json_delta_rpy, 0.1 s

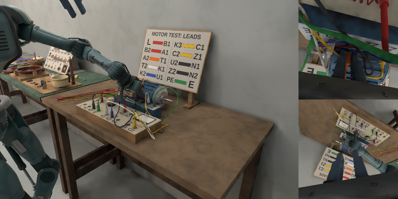R 426 -194 469, 35 34 -87, -93 19 -31, 20. L 628 98 93, 52 46 -72, -66 75 0, 11. Base. Camera 556 -858 456, 11 92 -37, 99 -11 0

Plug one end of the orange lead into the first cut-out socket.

{"left": {"position": {"x": -1.0, "y": -0.7, "z": 0.0}, "grip": 0.00}}
